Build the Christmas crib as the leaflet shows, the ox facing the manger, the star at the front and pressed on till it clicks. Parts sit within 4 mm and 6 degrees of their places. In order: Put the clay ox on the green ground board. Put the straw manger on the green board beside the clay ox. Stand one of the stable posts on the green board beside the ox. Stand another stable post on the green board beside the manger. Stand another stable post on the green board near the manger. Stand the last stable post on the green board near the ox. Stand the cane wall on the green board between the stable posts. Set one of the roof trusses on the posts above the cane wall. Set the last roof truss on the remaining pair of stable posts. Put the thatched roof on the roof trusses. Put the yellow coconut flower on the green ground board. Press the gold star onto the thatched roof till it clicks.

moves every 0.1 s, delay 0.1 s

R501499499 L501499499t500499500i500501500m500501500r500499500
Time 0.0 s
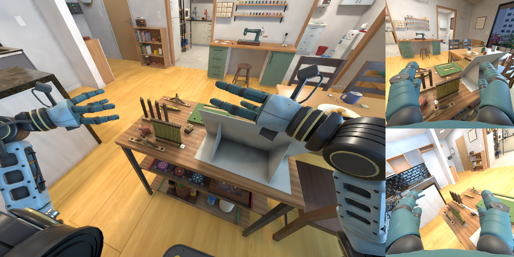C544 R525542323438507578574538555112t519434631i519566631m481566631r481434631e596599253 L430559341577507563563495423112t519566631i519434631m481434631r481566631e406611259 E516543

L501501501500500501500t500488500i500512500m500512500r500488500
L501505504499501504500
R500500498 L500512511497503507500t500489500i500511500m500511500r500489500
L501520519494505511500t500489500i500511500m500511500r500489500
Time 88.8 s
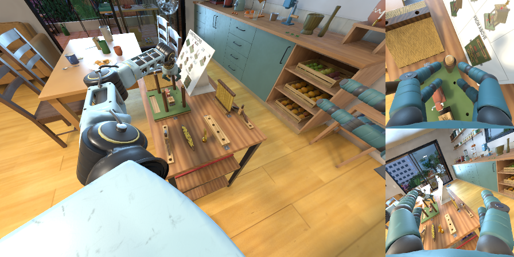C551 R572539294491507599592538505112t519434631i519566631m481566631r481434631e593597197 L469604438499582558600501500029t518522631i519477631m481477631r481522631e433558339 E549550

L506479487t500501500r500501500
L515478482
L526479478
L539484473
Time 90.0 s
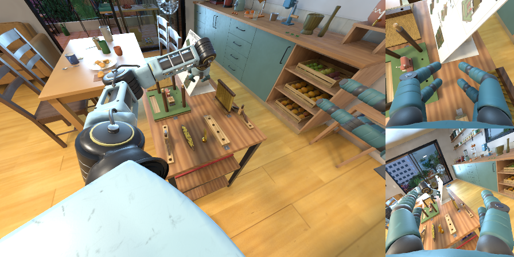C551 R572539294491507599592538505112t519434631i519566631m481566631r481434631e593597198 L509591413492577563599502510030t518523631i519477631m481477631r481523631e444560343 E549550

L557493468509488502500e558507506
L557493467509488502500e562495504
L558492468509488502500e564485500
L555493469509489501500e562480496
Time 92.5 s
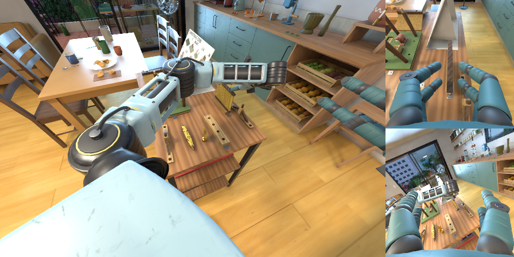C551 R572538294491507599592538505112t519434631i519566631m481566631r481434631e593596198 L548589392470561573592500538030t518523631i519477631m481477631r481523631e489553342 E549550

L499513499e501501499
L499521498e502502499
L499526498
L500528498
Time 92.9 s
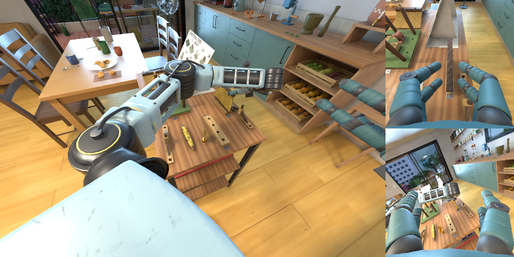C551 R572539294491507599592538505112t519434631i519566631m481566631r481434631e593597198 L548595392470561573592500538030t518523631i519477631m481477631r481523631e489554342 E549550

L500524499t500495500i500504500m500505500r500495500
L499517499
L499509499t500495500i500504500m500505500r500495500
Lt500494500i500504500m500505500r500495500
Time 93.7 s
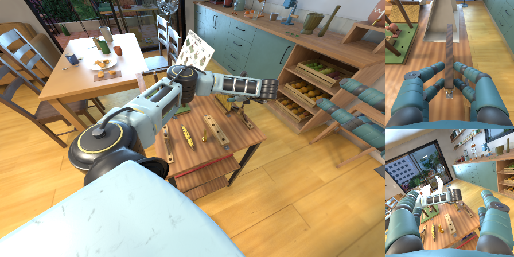C551 R572539294491507599592538505112t519434631i519566631m481566631r481434631e593597198 L549603392470561573592500538012t518513631i519484631m481487631r481514631e490557341 E549550

Lt500499500i500501500m500501500r500499500
Lt500493497i500508497m500509496r500492497
Lt500488494i500516493m500516492r500485493
Lt500487494i500518492m500518491r500484492
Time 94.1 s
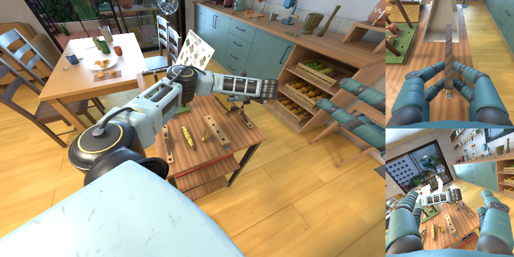C551 R572539294491507599592538505112t519434631i519566631m481566631r481434631e593597198 L549603392470561573592500538009t518511631i519486631m481489631r481510631e490557341 E549550

Lt500489495
Lt500488495i500519492m500518492r500484492
L499498499t500487494i500520491m500519491r500483491
L499495499
L497490498i500519491
L493485497
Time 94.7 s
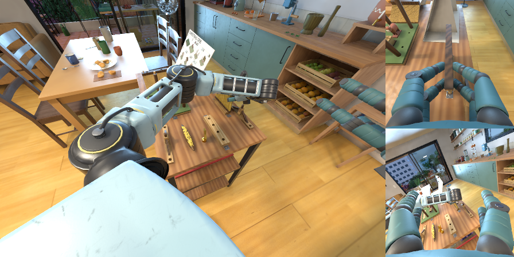C551 R572539294491507599592538505112t519434631i519566631m481566631r481434631e593597198 L549603392470561573592501538008t518511631i519486630m481489630r481510630e490557341 E549550

L484481495e484489506
L473481493e472484510
L459483490500500500500e460485511
L448487488e450488510
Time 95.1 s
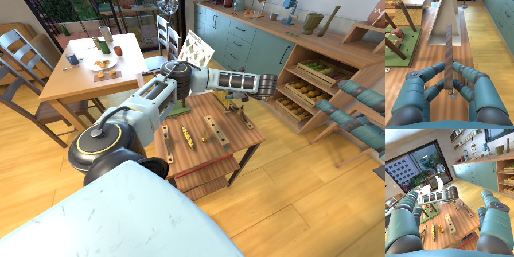C551 R572540294491507599592538506112t519434631i519566631m481566631r481434631e592597197 L544598390470561573593500538008t518510631i519486630m481489630r481510630e484554344 E549550

L442488489e444494508
L441488494e443495503
L443488504
L447489515499500501500
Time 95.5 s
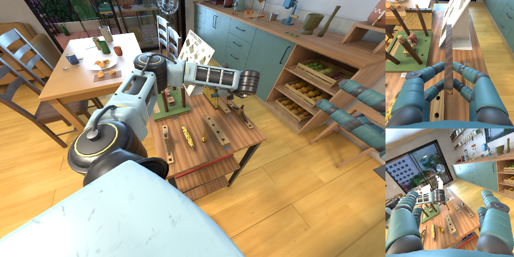C551 R572539294491507599592538506112t519434631i519566631m481566631r481434631e593597197 L525593387471561573593500537008t518510631i519486630m481489630r481510630e465550347 E549550

L451489527
L454490536
L456490541
L457490542
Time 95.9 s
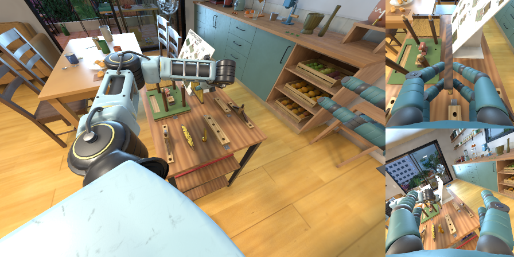C551 R572538294491507599592538506112t519434631i519566631m481566631r481434631e593596198 L508588396471562573593501537008t518510631i519486630m481489630r481510630e448549345 E549550

L459491536501500500500i500520490r500484492
L460494526
L464498514
L470504502
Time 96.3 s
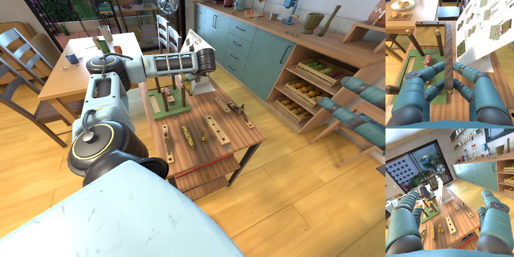C551 R572538294491507599592538506112t519434631i519566631m481566631r481434631e593596198 L493586409471562572593501537008t518510631i519486630m481489630r481510630e437550341 E549550

L477512496
L485519495
L492523496
L497522497
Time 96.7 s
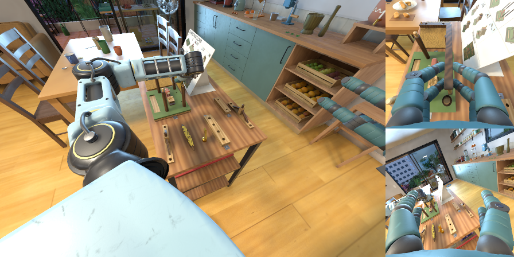C551 R572538294491507599592538506112t519434631i519566631m481566631r481434631e594596198 L484590410471562573593500537008t518510631i519486630m481489630r481510630e430552338 E549550

L499518498
L500511498
L500506498
hold
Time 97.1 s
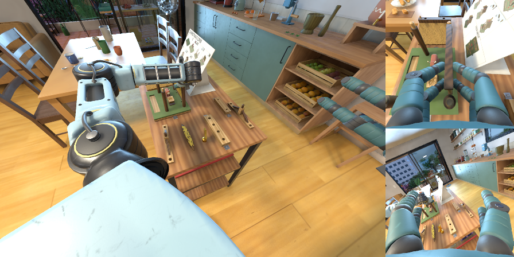C551 R572538294491507599592538505112t519434631i519566631m481566631r481434631e593596198 L483597409471562573593501537008t518510631i519486630m481489630r481510630e430553337 E549550

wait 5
L501498498
hold
hold
hold
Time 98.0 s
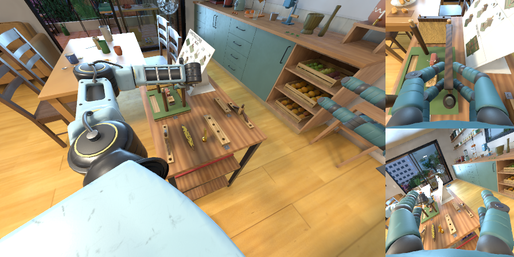C551 R572538294491507599592538505112t519434631i519566631m481566631r481434631e593596198 L483597409471562573593501537008t518510631i519486630m481489630r481510630e430553337 E549550

hold
L499501498501500501500
L499503498501500502500
L500505499
L500505499
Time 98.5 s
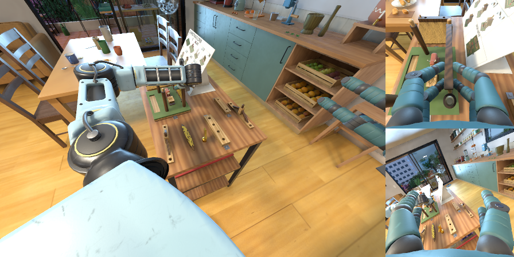C551 R572538294491507599592538505112t519434631i519566631m481566631r481434631e594596198 L483599409470561573593502537008t518510631i519486630m481489630r481510630e431553338 E549550

L500505499
L500505498
L500505498
L500505498
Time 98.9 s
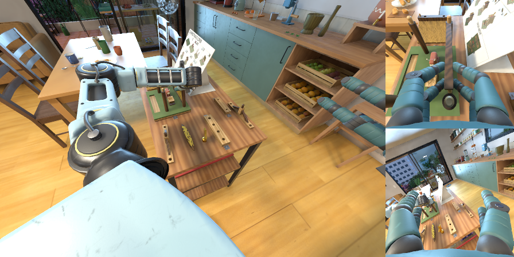C551 R572538294491507599592538505112t519434631i519566631m481566631r481434631e593596198 L483601409470561573593502537008t518510631i519486630m481489630r481510630e431553338 E549550

L500505499
L500504499
L500503499
hold
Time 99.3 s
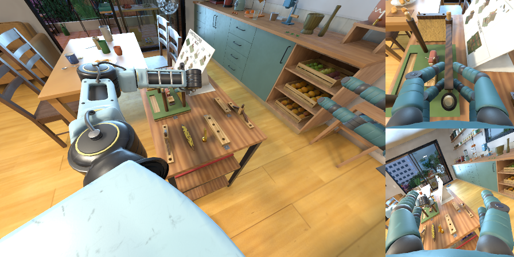C551 R572538294491507599592538505112t519434631i519566631m481566631r481434631e593596198 L483603409470561573593502537008t518511631i519486630m481489630r481510630e431554338 E549550

hold
Li500521489m500519490
hold
Lt500490496i500516493m500515493r500488495
Lt500497498i500505498m500505498r500496498
Lt500501500i500499500m500499500r500501500
Lt500503500i500497500m500497500r500503500
Lt500504500i500495500m500495500r500505500
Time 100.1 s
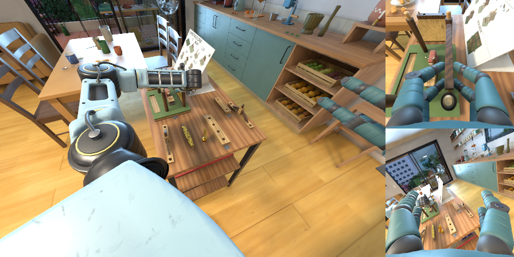C551 R572538295491507599592538505112t519434631i519566631m481566631r481434631e593596198 L483603409470561573593502537012t518513631i519484630m481487631r481512630e431554338 E549550

Lt500509500i500491500m500491500r500509500
Lt500507500i500494500m500493500
Li500498500
Lt500501500
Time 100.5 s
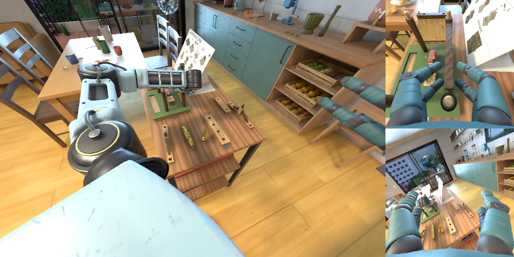C551 R572538294491507599592538505112t519434631i519566631m481566631r481434631e593596198 L483603409470561573593502537026t518520631i519478630m481480631r481519630e431554338 E549550

hold
hold
Li500501501r500500501
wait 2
L500494498
L500488498
L500477499
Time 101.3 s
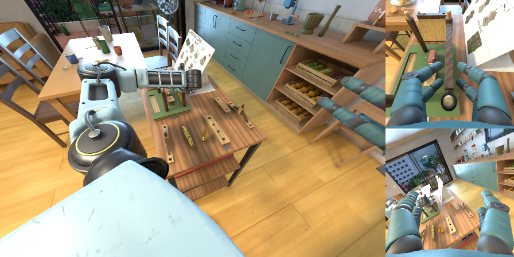C551 R572538294491507599592538505112t519434631i519566631m481566631r481434631e593596198 L483602409470561573593502537025t518521631i519480631m481479631r481521631e431554338 E549550

L501469499
L505463497500500500500
L512461495499500500500t500506501i500494500m500494501r500506500
L525464491497500499500e519490509
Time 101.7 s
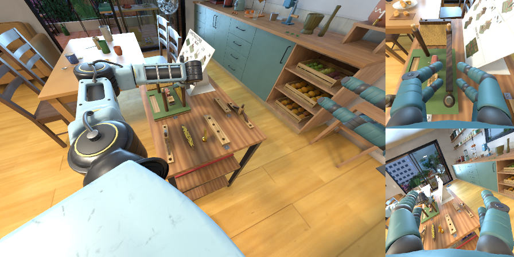C551 R572538294491507599592538505112t519434631i519566631m481566631r481434631e594596198 L484592409470561573593502537025t518521631i519480631m481479631r481521631e431552338 E549550

L538469487496500499500t500505500m500495500e530488514
L549474484496500498500
L556480482495500498500
L559487481494500497500
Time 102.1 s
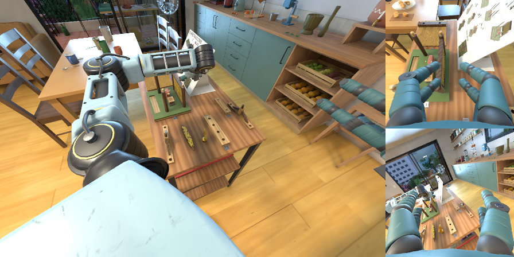C551 R572539294491507599592538505112t519434631i519566631m481566631r481434631e593597198 L495583406471565571593502537036t518526631i519474631m481474631r481526631e439550342 E549550

L560494480494500497500
L560502480494500497500
L560509480495500497500
L561513480494500497500
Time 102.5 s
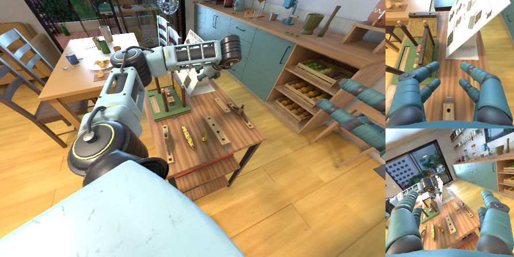C551 R572539294491507599592538505112t519434631i519566631m481566631r481434631e593597198 L516580399473571565593502537037t518526631i519474631m481474631r481527631e457547346 E549550

L560516480494500497500
L559519480494500497500
L556524481495500497500
L554529482495500496500
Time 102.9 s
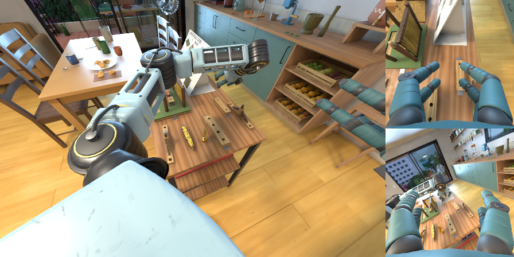C551 R572539294491507599592538505112t519434631i519566631m481566631r481434631e593597198 L538586392474576559593502537037t518526631i519474631m481474631r481527631e477548345 E549550

L552533483495501496500
L548535484494501496500
L544534485495501497500
L534531488496500497500
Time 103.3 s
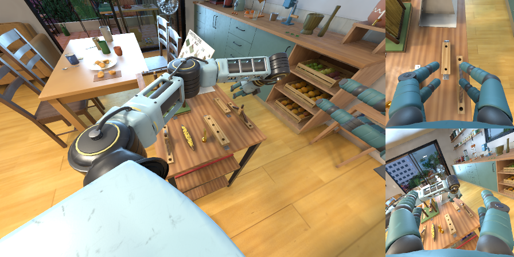C551 R572539294491507599592538505112t519434631i519566631m481566631r481434631e593597198 L559599386477582553593501538037t518527631i519474631m481474631r481527631e499554337 E549550

L524525491
L513517496
L505510498500501499500
L501505500
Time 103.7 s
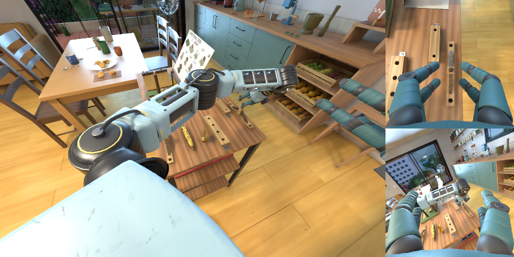C551 R572539294491507599592538505112t519434631i519566631m481566631r481434631e592597198 L567607383479584550593501538037t518527631i519474631m481474631r481527631e506557333 E549550

L499501500
hold
hold
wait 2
L497500500
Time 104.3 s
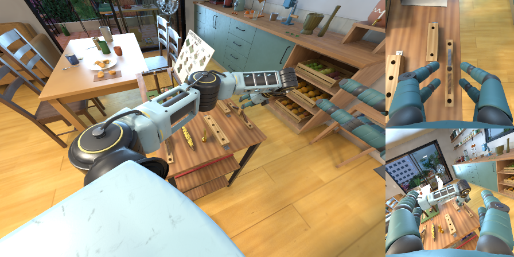C551 R572539294491507599592538505112t519434631i519566631m481566631r481434631e593597198 L568609383479584551593500537037t518527631i519474631m481474631r481527631e506557332 E549550

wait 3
L499499499
hold
hold
L499502499
L499507499
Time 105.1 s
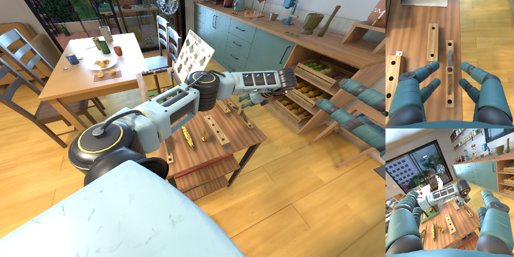C551 R572539294491507599592538505112t519434631i519566631m481566631r481434631e593597198 L568609383479584551593500537037t518527631i519474631m481474631r481527631e506557332 E549550

L499514498
L499520498
L499525498
L499526499500500499500
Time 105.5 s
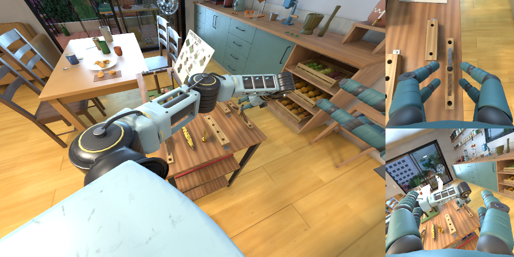C551 R572539294491507599592538505112t519434631i519566631m481566631r481434631e593597198 L568614383479584551593501537037t518527631i519474631m481474631r481527631e506560331 E549550

L499525499
L499521499t500494500i500507500m500505500r500493500
L499515498t500488500i500513500m500511500r500487500
L499509499t500488500i500513500m500511500r500487500
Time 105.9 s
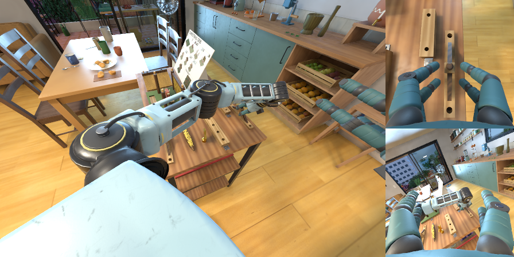C551 R572539294491507599592538505112t519434631i519566631m481566631r481434631e593597198 L568623383480584550593500537031t518524631i519476631m481476631r481524632e507564330 E549550

L499504499t500489500i500508500m500511500
Lt500499500i500501499m500505500r500494499
Lt500501499m500504500
Lt500495498i500508497m500503499r500495498
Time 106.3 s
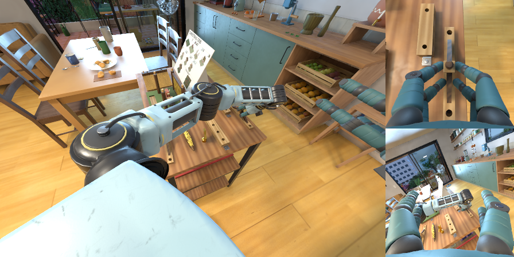C551 R572539294491507599592538505112t519434631i519566631m481566631r481434631e593597198 L568625383480584551593500537017t518515632i519482632m481486631r481513631e508564330 E549550

Lt500489496i500516494m500510495r500488495
Lt500484494i500522491m500517491r500482491
Lt500484494i500524490m500519491r500481491
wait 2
L498496499
L496491500
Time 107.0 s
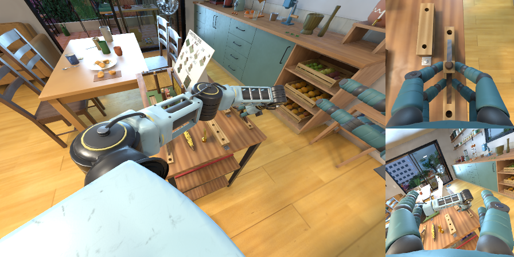C551 R572539294491507599592538505112t519434631i519566631m481566631r481434631e593597198 L568625383480584551593500537014t518514631i519484631m481489630r481509630e508564330 E549550

L491481502
L485470505
L476459508
L469453511
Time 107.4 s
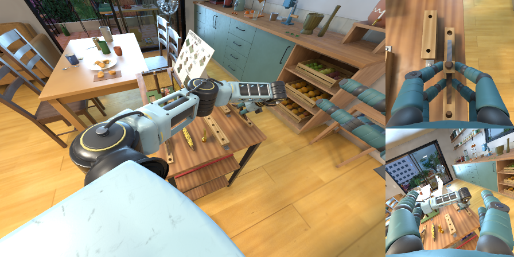C551 R572539294491507599592538506112t519434631i519566631m481566631r481434631e592597198 L565618384480584551593500537014t518514631i519484631m481489630r481509630e501560335 E549550

L463448513
L461447515
L459447515
L458449515
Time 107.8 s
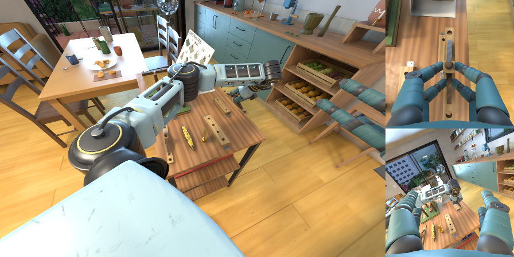C551 R572539294491507599592538506112t519434631i519566631m481566631r481434631e593597198 L554602388481584551593499537014t518514631i519484631m481489630r481509630e490554341 E549550

L455454517
L451461518
L446470520
L442477522
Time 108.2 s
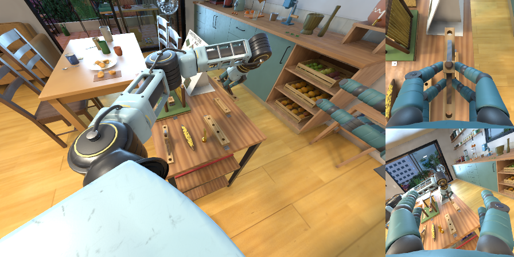C551 R572539294491507599592538506112t519434631i519566631m481566631r481434631e593597198 L536585396481584551593499537014t518514631i519484631m481489630r481509630e472547346 E549550

L440481523500499500500
L439484523
L438487523
L438490523
